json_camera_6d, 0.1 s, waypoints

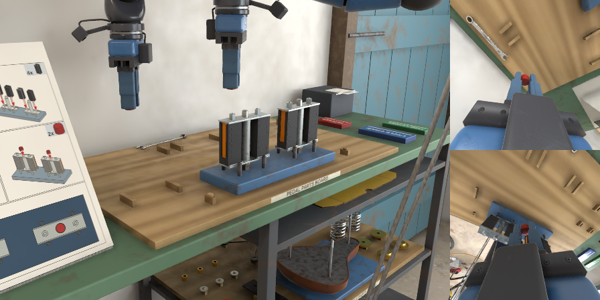R 12 -133 873, -1 95 30, 13 -30 95, 18. L -190 -97 909, -1 95 30, -4 30 -95, 18. Base. Camera 311, 1 -95 -30
{"right": {"position": [0.012, -0.133, 0.873], "rotation": [-0.992, -0.043, 0.119, 0.126, -0.295, 0.947], "gripper": 0.018}, "left": {"position": [-0.190, -0.097, 0.909], "rotation": [0.999, 0.020, -0.040, -0.044, 0.298, -0.954], "gripper": 0.018}, "base": [0.000, 0.000, 0.000]}

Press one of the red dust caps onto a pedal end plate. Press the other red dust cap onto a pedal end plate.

{"right": {"position": [0.095, -0.133, 0.872], "rotation": [-0.864, 0.153, -0.479, -0.503, -0.259, 0.825], "gripper": 0.011}, "left": {"position": [-0.131, -0.129, 0.871], "rotation": [0.983, -0.052, 0.176, 0.183, 0.293, -0.938], "gripper": 0.008}, "base": [0.001, 0.001, 0.000]}
